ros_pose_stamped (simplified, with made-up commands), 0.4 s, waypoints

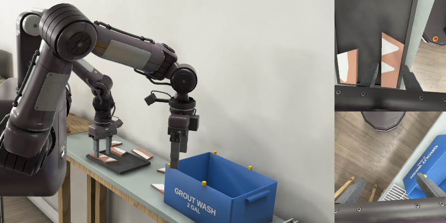R 449 -104 271, 0 0 -100, 31 95 0, 110. L 225 499 40, 0 0 -100, -75 -66 0, 49. Base. Camera 290 -1174 695, 11 96 -27, 99 -10 5
right_pose: {position: {x: 0.4494, y: -0.1042, z: 0.2711}, orientation: {x: 0.157, y: 0.988, z: -0.001, w: 0.001}}
right_gripper: {position: 0.1100}
left_pose: {position: {x: 0.2250, y: 0.4993, z: 0.0405}, orientation: {x: 0.912, y: -0.410, z: -0.001, w: 0.002}}
left_gripper: {position: 0.0493}
base: {forward: 0.0000, left: 0.0000, turn_left: 0.000}

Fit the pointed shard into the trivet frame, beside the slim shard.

right_pose: {position: {x: 0.4490, y: -0.1048, z: 0.2713}, orientation: {x: 0.157, y: 0.988, z: -0.001, w: 0.002}}
left_pose: {position: {x: 0.2921, y: 0.5303, z: 0.0722}, orientation: {x: 0.897, y: -0.442, z: 0.000, w: 0.003}}
left_gripper: {position: 0.0575}
base: {forward: -0.0001, left: 0.0001, turn_left: 0.000}
